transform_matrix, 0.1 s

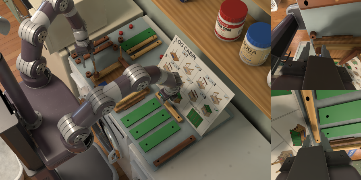R 550 -163 79, 0 18 -98, -100 0 0, 35. L 336 233 98, -12 -40 -91, 96 -29 0, 40. Base. Camera -53 -846 1694, 27 43 -86, 82 -57 -3
right matrix: 0.003 -1.000 0.000 0.550 -0.984 -0.003 0.177 -0.163 -0.177 -0.001 -0.984 0.079; gripper: 0.035
left matrix: 0.266 0.956 -0.124 0.336 0.867 -0.293 -0.402 0.233 -0.421 0.000 -0.907 0.098; gripper: 0.040
base: 0.000 0.000 0.000

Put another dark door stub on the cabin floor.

right matrix: 0.003 -1.000 0.001 0.549 -0.984 -0.002 0.177 -0.164 -0.177 -0.001 -0.984 0.079
left matrix: 0.230 0.967 -0.110 0.318 0.880 -0.254 -0.402 0.229 -0.416 -0.004 -0.909 0.081
